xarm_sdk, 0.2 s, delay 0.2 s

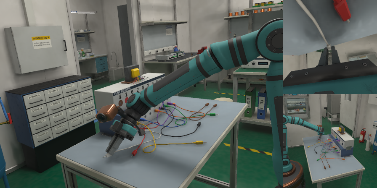R 633 334 40, 7 74 -67, -100 10 0, 12. Camera -41 804 481, 68 -68 -26, -72 -69 -9
arm.set_servo_cartesian([632.7, 334.0, 40.1, 179.8, 47.7, -95.9])
arm.set_gripper_position(90)

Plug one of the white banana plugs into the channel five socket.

arm.set_servo_cartesian([632.8, 333.8, 40.1, 179.8, 47.7, -95.9])
arm.set_gripper_position(0)
